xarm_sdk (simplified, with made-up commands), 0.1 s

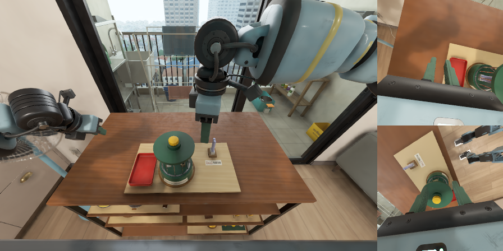R 388 -47 336, 0 -1 -100, -98 21 0, 56. L 472 331 246, 54 1 -84, 1 -100 -1, 20. Base. Camera 123 1 590, 75 0 -67, 0 -100 0
right.set_servo_cartesian([388.3, -47.4, 336.0, 179.9, -0.6, -101.9])
right.set_gripper_position(432)
left.set_servo_cartesian([471.5, 331.2, 246.3, -179.6, -32.4, 0.1])
left.set_gripper_position(155)
base.move(0.0, 0.0, 0.0)

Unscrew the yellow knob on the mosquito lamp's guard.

right.set_servo_cartesian([401.2, -28.4, 324.0, 180.4, -0.3, -130.9])
left.set_servo_cartesian([473.2, 337.2, 237.1, -179.7, -34.3, 0.1])
